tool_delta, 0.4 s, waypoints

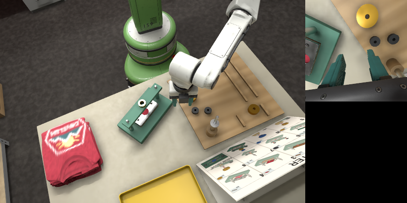R 37 752 374, -1 100 0, 100 1 0, 47. Base. Camera 1660, -9 89 45, 99 10 0

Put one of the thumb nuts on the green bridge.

R500556549500500475500 B500500500
